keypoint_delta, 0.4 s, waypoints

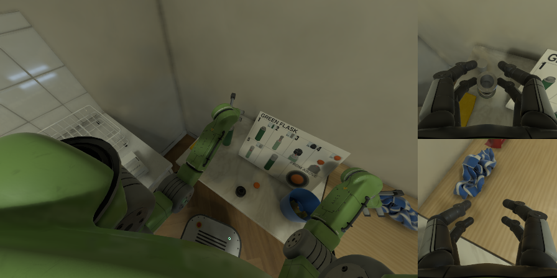R 678 642 118, 69 71 -13, -18 0 -98, 56, tips 18 -36 147, 18 36 146, -18 36 146, -18 -36 146. L 120 518 530, 26 63 73, 94 0 -34, 36, tips 18 26 147, 18 -26 146, -18 -26 147, -18 26 147. Base. Camera 788, 0 82 57, 100 0 0

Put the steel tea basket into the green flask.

R500500500501500504499500495t500500499i500500500m500500500r500500500 L500540499504500499496500502t500501500i500500500m500513497r500487497 B500500500
